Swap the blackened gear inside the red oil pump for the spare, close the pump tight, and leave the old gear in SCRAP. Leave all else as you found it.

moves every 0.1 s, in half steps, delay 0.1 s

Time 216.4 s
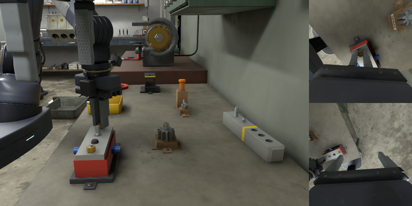C517 R471514328500600500474500403110e395455344 L465562403500600500595500470016e416454440

L497500499500428500500
L498500501500468500500
hold
hold
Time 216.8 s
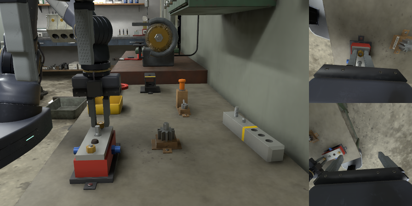C517 R471514327500600500474500403110e395455344 L465562403500600500600500503028e414454436

L498498501
L498498501500510500500
L498498501500550500500
L498498501500594500500
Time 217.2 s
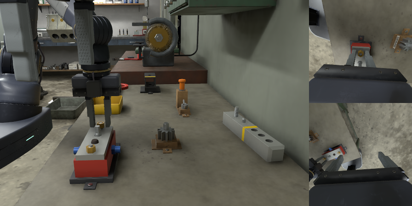C517 R471514327500600500474500403110e395455344 L465562402500600500599500490028e415454438

L498498501500618500500
L498498501500624500500
L498500501500626500500
L499500503500622500500
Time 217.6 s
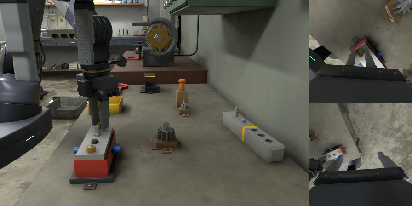C517 R471514327500600500474500403110e395455344 L465562402500600500548500412028e421454445

L499498503500624500500
L498498501500622500500
L498498501500622500500
L498500501500624500500
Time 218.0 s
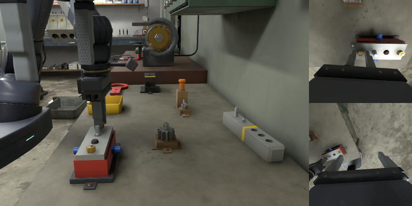C517 R471514327500600500474500403110e394455344 L465562402500600500475500403028e426455452

L498500501500624500500
L498500501501620502500
L498498501500620500500
L498498501500622500500
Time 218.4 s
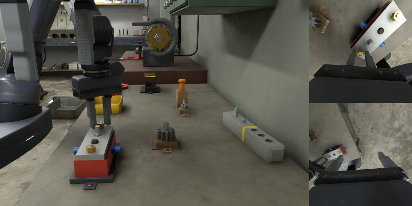C517 R471514327500600500474500403110e394455344 L465562402500600500410500457028e432458457

L498498501500624500500
L498500501500622500500
L498500501500622500500
L498500501500624500500
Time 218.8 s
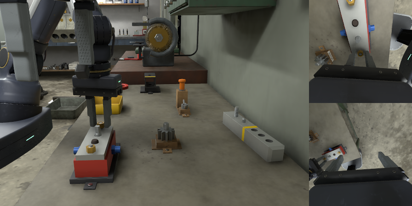C517 R471514327500600500474500403110e394455344 L465562403500600500409500542028e437461462

L498498501500624500500
L498498501500624500500
L498500501500622500500
L498500501500622500500
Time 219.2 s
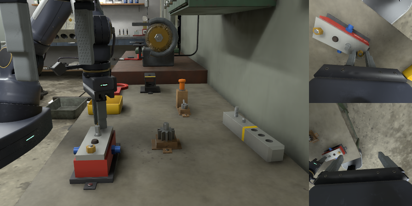C517 R471514327500600500474500403110e394455344 L465562403500600500483500599028e442464466

L498498501500624500500
L498498501500618500472
L498500501498576501500
L498500501498532501500
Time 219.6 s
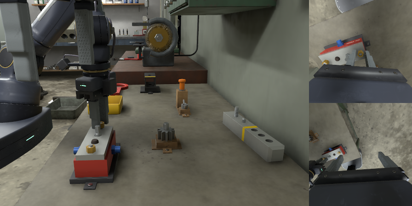C517 R471514328500600500474500403110e394455344 L465562403500600500548500588018e446468470

hold
hold
hold
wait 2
L498498501500452500500
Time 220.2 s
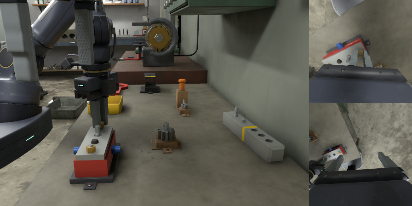C517 R471514328500600500474500403110e394455344 L465562403500600500548500588016e446468470

L498498501500404500500
L498498501502380499500
L498498501502378499500
L498498501500376500500
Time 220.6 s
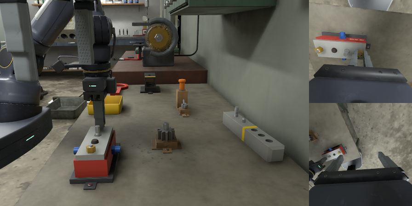C517 R471514327500600500474500403110e394455344 L465562402500600500476500597016e442464466

L498498501500374500500
L498498501500378500500
L499498503500376500500
L498498504500378500500
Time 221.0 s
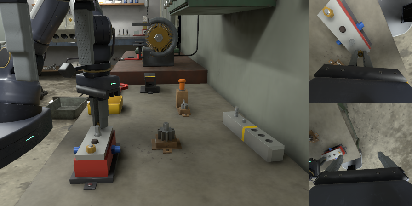C517 R471514327500600500474500403110e394455344 L465562402500600499406500534016e437461462

L498498504500376500500
L498498504501376502500
L497498502501374502500
L497498502500378500500
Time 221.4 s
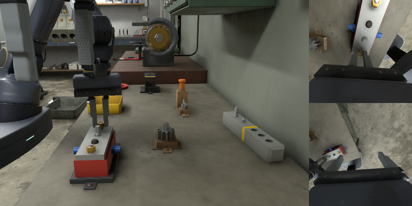C517 R471514327500600500474500403110e394455344 L465562402500600499409500459016e432458457

L497498502500376500500
L497498502501376502500
L497498502501374502500
L497498502500376500500
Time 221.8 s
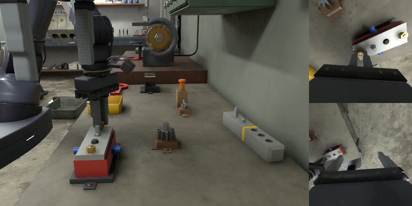C517 R471514327500600500474500403110e394455344 L465562402500600500484500401016e427455452

L497498502500378500500
L497498502500378500500
L497498502500378500500
L497498502500378500500
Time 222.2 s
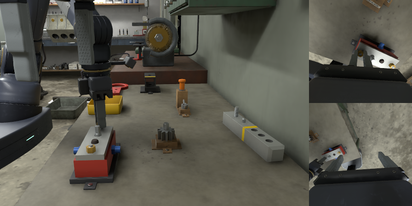C517 R471514327500600500474500403110e394455344 L465562403500600500557500418016e421454445

L497498502500378500500
L496498501500376500500
L496498501500384500512
L497498499500424500500
